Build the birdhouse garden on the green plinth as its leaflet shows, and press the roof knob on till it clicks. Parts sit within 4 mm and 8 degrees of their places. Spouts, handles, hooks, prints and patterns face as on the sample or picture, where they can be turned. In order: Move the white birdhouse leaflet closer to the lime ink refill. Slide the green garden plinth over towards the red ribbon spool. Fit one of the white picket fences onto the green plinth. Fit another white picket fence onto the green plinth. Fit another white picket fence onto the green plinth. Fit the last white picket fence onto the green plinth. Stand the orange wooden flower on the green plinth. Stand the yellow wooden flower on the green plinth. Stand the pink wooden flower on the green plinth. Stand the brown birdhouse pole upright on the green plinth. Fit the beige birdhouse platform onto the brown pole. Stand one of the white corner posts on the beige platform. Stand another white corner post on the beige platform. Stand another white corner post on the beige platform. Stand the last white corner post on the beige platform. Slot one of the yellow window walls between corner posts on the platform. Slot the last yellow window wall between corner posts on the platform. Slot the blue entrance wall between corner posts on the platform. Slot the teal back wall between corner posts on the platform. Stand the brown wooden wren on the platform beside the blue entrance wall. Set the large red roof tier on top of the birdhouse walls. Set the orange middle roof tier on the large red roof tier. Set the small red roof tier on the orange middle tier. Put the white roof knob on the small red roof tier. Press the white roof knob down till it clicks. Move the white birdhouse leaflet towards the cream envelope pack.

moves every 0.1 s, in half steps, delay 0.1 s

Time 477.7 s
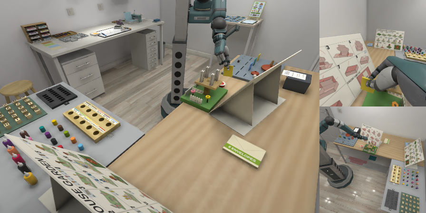C538 R584589453544581461435499424000t515539625i517554626m506544569e580486559

R435422494506504508500
R431442493506504508500
R435466494506504508500
R456494494
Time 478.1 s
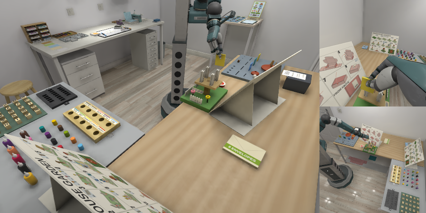C538 R570577452539585464433499426000t515539625i517554626m506544569e575480563

R478512497
R492516500
R496508501
R497502501500500500500
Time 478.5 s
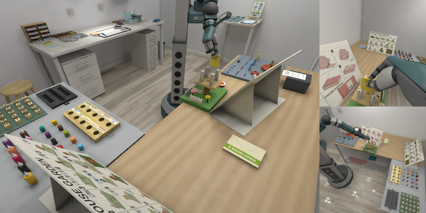C538 R567579452538585464433499426000t515539625i517554626m506544569e574482562

hold
hold
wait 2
R495506503495504496500
R492512504491506495500
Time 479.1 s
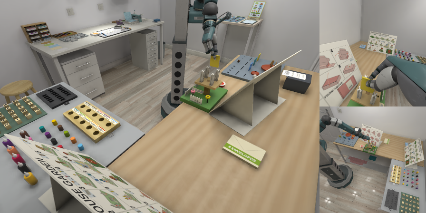C538 R567579452538585464432499426000t515539625i517554626m506544569e574482562

R494512505493504496500
R497510501496502499500
R500508500
R499506502
